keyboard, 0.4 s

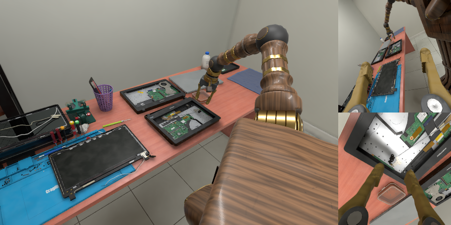R 216 575 874, -14 99 6, -89 -15 44, 45. L -258 371 127, 64 9 76, 71 31 -63, 100. Camera 687, 4 61 79, 100 -6 0

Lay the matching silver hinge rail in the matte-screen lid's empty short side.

R> a2 f13 w3 k9 e3 j1
